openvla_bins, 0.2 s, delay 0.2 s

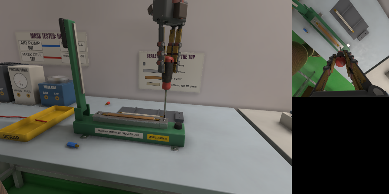R 64 -97 483, -3 96 29, 78 -16 61, 31. Base. Camera 296, 3 -96 -29

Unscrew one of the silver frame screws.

128 128 127 130 45 101 0 128 128 128
